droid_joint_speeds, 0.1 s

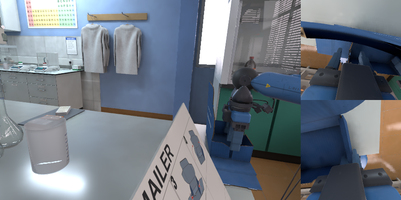R joints -21 -1 92 -3 -81 20, 446 -87 828, 18 1 -98, 3 -100 0, 13. L joints -13 5 93 0 -97 15, 462 124 870, 2 -1 -100, 2 -100 1, 55. Torso joints 779. Base. Camera 609 737 1167, 24 -93 -26, -97 -25 3

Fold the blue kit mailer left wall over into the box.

[-0.07, -0.07, 0.09, -0.02, -0.02, 0.07, 1.00, 0.38, -0.90, 1.08, 0.12, 0.63, -0.36, 0.41, -0.001, 0.000, 0.000, 0.00]
